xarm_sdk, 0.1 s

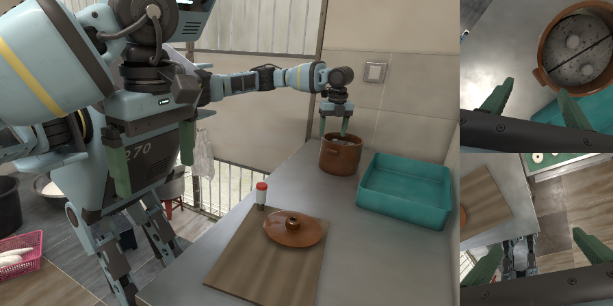R 432 -250 346, 0 0 -100, 0 -100 0, 110. L 457 569 179, 0 1 -100, 81 59 1, 70. Base. Camera 734 -499 540, -53 75 -40, 82 58 1
right.set_servo_cartesian([432.2, -249.9, 346.3, -180.0, -0.1, 0.0])
right.set_gripper_position(850)
left.set_servo_cartesian([456.9, 569.1, 178.6, 179.6, -0.3, 126.1])
left.set_gripper_position(539)
base.move(0.0, 0.0, 0.0)

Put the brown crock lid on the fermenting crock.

right.set_servo_cartesian([432.2, -249.9, 346.2, -179.9, -0.1, 0.0])
left.set_servo_cartesian([462.6, 516.4, 172.6, 179.8, 0.1, 120.1])
base.move(0.1, 0.0, 0.0)
